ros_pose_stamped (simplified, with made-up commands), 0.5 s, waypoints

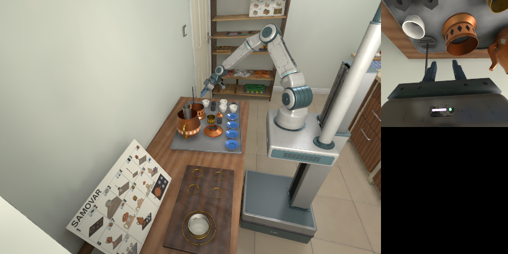R 627 -256 161, 62 9 -78, -14 99 0, 39. Camera 304 965 827, 27 -75 -61, -96 -28 -8
pose: {position: {x: 0.6275, y: -0.2558, z: 0.1608}, orientation: {x: -0.069, y: 0.940, z: 0.024, w: 0.332}}
gripper: {position: 0.0395}

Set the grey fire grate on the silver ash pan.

pose: {position: {x: 0.6676, y: -0.3208, z: 0.1449}, orientation: {x: -0.035, y: 0.936, z: 0.014, w: 0.350}}
